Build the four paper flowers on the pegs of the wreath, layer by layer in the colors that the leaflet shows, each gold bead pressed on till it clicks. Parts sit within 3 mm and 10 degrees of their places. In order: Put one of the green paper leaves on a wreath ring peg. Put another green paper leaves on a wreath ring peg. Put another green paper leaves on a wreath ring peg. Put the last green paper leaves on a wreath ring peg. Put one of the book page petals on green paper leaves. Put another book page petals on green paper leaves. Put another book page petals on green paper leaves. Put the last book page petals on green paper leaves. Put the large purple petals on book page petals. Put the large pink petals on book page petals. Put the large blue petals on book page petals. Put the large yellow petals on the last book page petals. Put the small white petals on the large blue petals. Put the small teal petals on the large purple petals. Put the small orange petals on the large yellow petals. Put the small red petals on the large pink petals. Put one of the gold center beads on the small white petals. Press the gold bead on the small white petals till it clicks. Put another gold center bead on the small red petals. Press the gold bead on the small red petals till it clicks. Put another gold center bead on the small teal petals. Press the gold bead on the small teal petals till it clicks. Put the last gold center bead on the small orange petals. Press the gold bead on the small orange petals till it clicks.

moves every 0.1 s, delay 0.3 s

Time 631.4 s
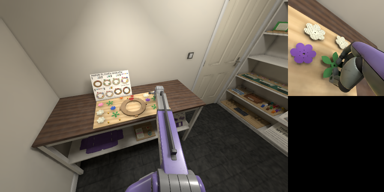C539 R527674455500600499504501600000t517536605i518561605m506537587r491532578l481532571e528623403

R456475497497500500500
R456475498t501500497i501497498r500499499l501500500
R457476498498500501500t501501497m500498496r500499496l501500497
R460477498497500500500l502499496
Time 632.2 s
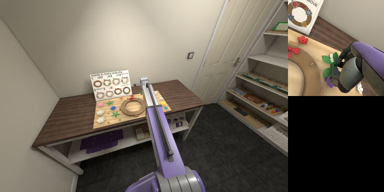C539 R492654454500600491504509600000t518536605i519561604m506535583r491531575l482531567e498605406

hold
hold
R501499499
hold
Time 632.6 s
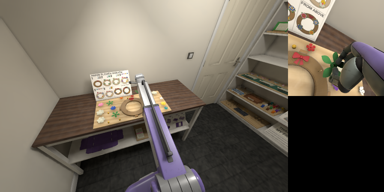C539 R485650453499600490504510599000t518536605i519561604m506533580r492530572l483531564e494602406

R500500499
R501505499
R501511499500500501500
R501521499500500502500
R501529499501500502500
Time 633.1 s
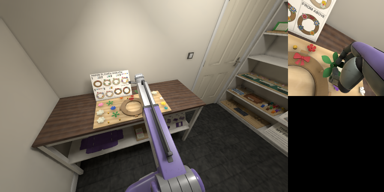C539 R485651453499599490504510599000t518536605i519561604m506533579r492530571l483531564e494602406

R501533499501499502500
R501532499
R501523499
R501512499
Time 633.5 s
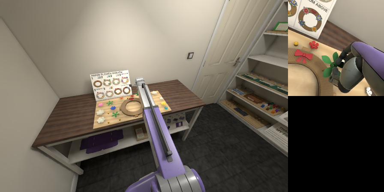C539 R485662453497599490503510599000t518536605i519561604m506533579r492530571l483531564e495612406

R501505499
R500504499
R500503499
R500502499
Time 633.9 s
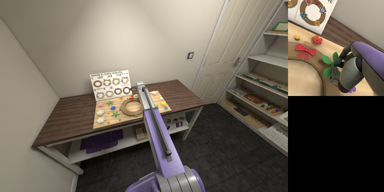C539 R485669453496599491503509600000t518536605i519561604m506533579r492530571l483531564e496618405

R501501499
hold
hold
hold
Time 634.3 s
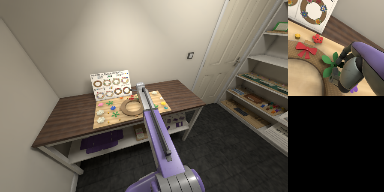C539 R485671453496599491503510600000t518536605i519561604m506533579r492530571l483531564e495619405

R501508499t500501499i499500500
R501516499t499494502i499507501m500501503r500501502l500501502
R501517500t498486502i498515501m500501505r500501503
R500512500t498483503i498517501m500501505r499502504l500500502
R501505499t499487501m500501503r499501503l500501502
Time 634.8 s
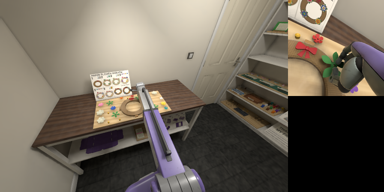C539 R485673453496599491503509600000t518536605i519561604m506533579r492530571l483531564e496622405

R502501499t500493500m500502503r500501503l500501502
R503499499r500500502l500501502
R503499499l500501502
Rr500500501l500500504
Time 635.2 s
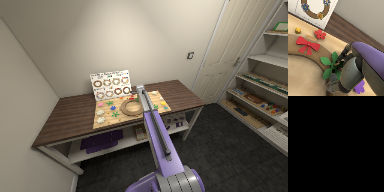C539 R485678453496599491503509600022t516519607i517578605m506535585r491531576l482532566e496625405

Rl500500503
Rl500500501
Rl500500501
hold
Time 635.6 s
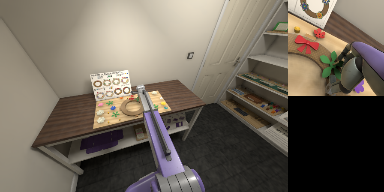C539 R486678453496599491503509600025t516517607i516579605m506536586r491532578l482532570e496625405

R501495499
R501490499
R507485496501501500500
R516482491
R528486483501502500500
R539495477502503499500
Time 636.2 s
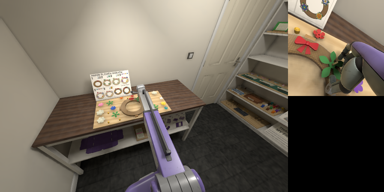C539 R486675453496600491503509600025t516517607i516579605m506536586r491532578l482532570e497623405

R545502473503504499500
R548505472503504498500
R548505471502504498500
R547505472502504498500
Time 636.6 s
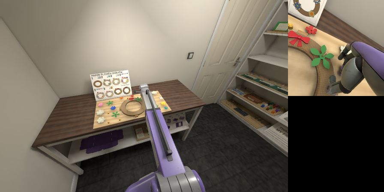C539 R498672446497600494507507600025t516517607i516579605m506536586r491532578l482532570e508621394

R543505474502504499500
R539504477502503499500
R532503481502502498500
R522502486501502498500
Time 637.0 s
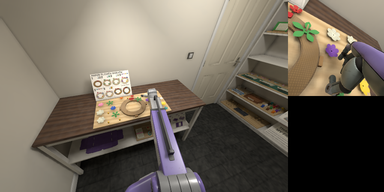C539 R518674435498600498512503599025t516517607i516579605m506536586r491532578l482532570e522624381

R512501492
R506500497
hold
hold
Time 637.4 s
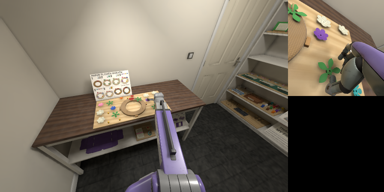C539 R532672429500600500515500599025t516517607i516579605m506536586r491532578l482532570e532622376

hold
R500505500
R500511500
R500515500
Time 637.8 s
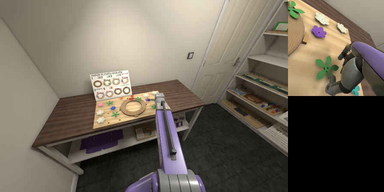C539 R530675427500600500516500599025t516517607i516579605m506536586r491532578l482532570e529625374

R500515499
R500512499
R500509499
hold
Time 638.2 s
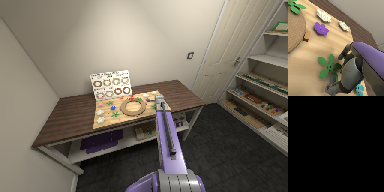C539 R530681428500600500516500599025t516517607i516579605m506536586r491532578l482532570e529630375

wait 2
R500500500t500503499i500497500
R499498500t501504498i500495500
Rt501504498
R499498500t501504498i501495500
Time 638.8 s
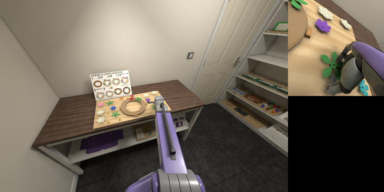C539 R533680429500600499515501599024t516518606i516578605m506536586r491532578l482532570e532628376

R499499500t501505499i501495500
R499499500t500505500
Rt500504500i500495500
Ri500495500
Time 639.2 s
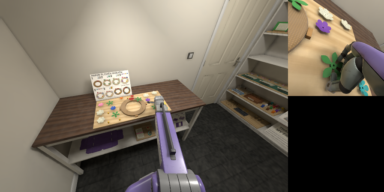C539 R529682427500600500516500599015t517524604i517572605m506536586r491532578l482532570e528631375

Rt500502500i500495500
Rt501502500i501495500
Rt501503500i501495499
Rt500503500i501495499
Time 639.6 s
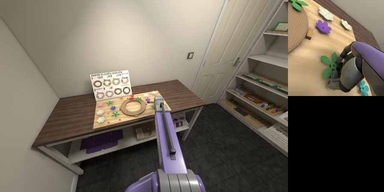C539 R529682428500600500516500599008t517528604i518566605m506536586r491532578l482532570e528631375

Rt500503500i501495499
Rt500503500i501495499
Rt500503500i501495499
Rt499504500i500495499
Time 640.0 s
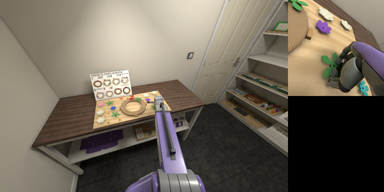C539 R529682428500600500516500599002t518531604i519561604m506536586r491532578l482532570e528631375

Rt500505499i500500499
R501498499t500505499
R503495499t500506499i500500499
R501487499500499500500
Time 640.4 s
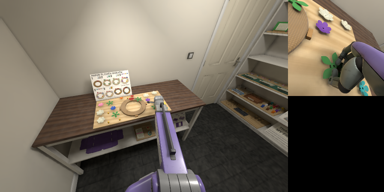C539 R529682428500600500516500599000t518533605i519559605m506536586r491532578l482532570e528631375

R495477498500498500500t500505499i500499500
R485471495499495500500t500501498i500498499r500499499l501500500
R474469492498491500500t500502497i500497498m500499496r500499496l501500497
R465470490497487500500m500498496l501499496
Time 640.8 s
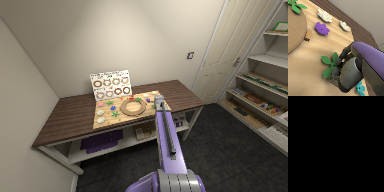C539 R528677427500600500514500599000t517536605i519561605m506536586r491532578l482532570e528627374

R461470489496486500500m500498496r500499496
R460470488496486501500t501503498m500498496r500499496l501500497
R461471488496486501500
R464473489497487500500m500499497r500499496l501500498
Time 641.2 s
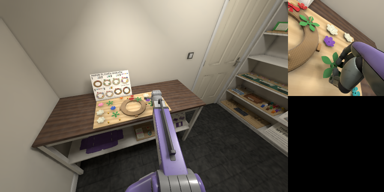C539 R515665423501600496499504600000t517535604i519560604m506535583r492531575l482531567e521616373

R468477491497489500500
R475482493497491501500
R483487495498494501500
R491492497499497501500
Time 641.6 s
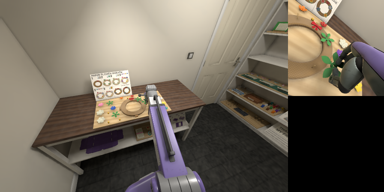C539 R501654419503600492481508598000t517535604i519560604m507533579r492530572l483531564e512606372

hold
hold
hold
hold
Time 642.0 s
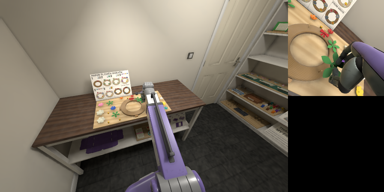C539 R496650418502600490476510596000t517535604i519560604m507533579r492529571l483531564e509603372

hold
hold
R501500500
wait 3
R501505499500499501500
R501511499500499502500
R501521499499499503500
R500529499499499503500
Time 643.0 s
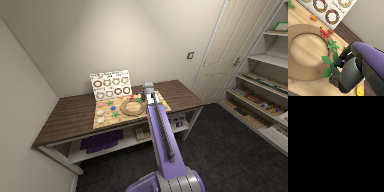C539 R496651418502600490475510596000t517535604i519560604m507533579r492529571l483531564e510604373

R501534499500500503500
R501533499500500503500
R501523499
R501512500
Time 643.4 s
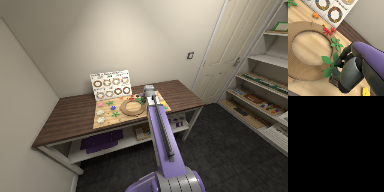C539 R496661418499599489474510596000t517535604i519560604m507533579r492529571l483531564e511613373

R501505500
R501504500
R500503499
R500503499
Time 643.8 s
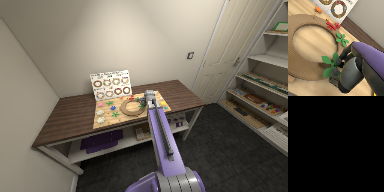C539 R496669418496599489473509596000t517535604i519560604m507533579r492529571l483531564e512619372

hold
hold
hold
R501509499t500501499i500499499
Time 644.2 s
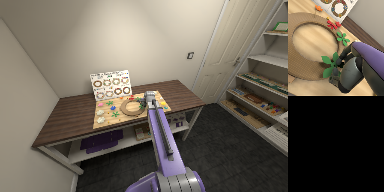C539 R496671418496599489473509596000t517535604i519560604m507533579r492529571l483531564e512620372

R501517499t499494502i499507501m500501503r500501502l500501502
R501517500t498486503i498516502m500502506r500502504l500501504
R500511500t499483502i498518501m500503507r499502505l500501504
R501505500t499488502m500501503
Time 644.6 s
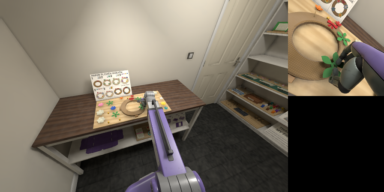C539 R496673417496599489473510596000t517535604i519560604m507533579r492529571l483531564e512623372

R502501500t500494500i499506500m500501502r500500502l500501502
R503500500r500500502l500501502
R503499500t500499499r500500501
hold
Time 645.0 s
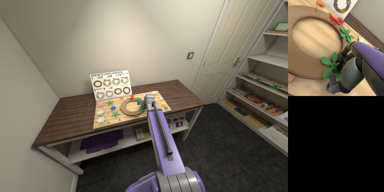C539 R496678418496599489473509596023t516519607i517578605m507536585r491531577l482532567e512625372

Rl500500501
hold
Rl500500501
hold
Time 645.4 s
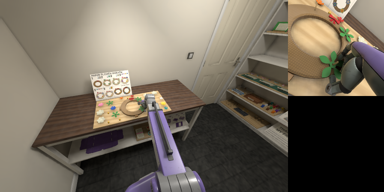C539 R497678418496599489473509596025t516517606i516579605m507536586r491531578l482533569e513625373

R500496500
R500491500l500500501
R494485501500498500500
R485481504500494500500
R471485508501489500500
R459492513502485501500
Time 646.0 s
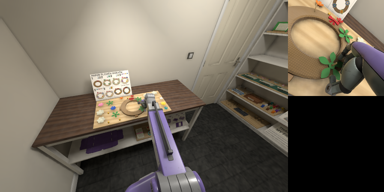C539 R496674418497599489473509596025t516517606i516579605m507536586r491531578l482532570e512623373

R450498514502482501500
R449501515502482501500
R448502515502482501500
R448502515502481502500
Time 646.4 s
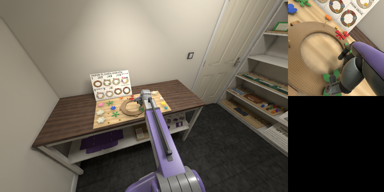C539 R484667424499600491454508589025t516517606i516579605m507536586r491531578l482532570e506617382

R448501515502481502500
R448501515502481501500
R448501515502481501500
R448502515502482502500
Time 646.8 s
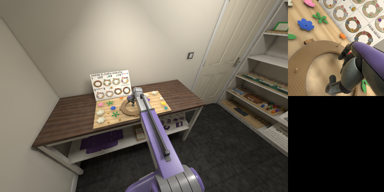C539 R459672429500600493433505574025t516517606i516579605m507536586r491531578l482532570e489621391

R449503515502482502500
R448504514502482502500
R449504514502482501500
R449503515503481501500
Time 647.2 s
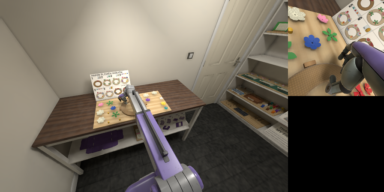C539 R438673436501600495416503554025t516517606i516579605m507536586r491531578l482532570e472622403

R453503514502482502500
R458503512502484502500
R466502510502488501500
R477501506501492501500
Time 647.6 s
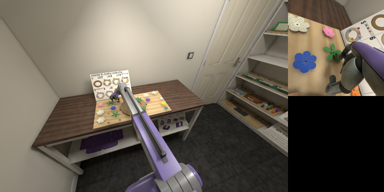C539 R417674442501600498405502531025t516517606i516579605m507536586r491531578l482532570e456624415

R488500503500495501500
R496499501
R500499500
hold
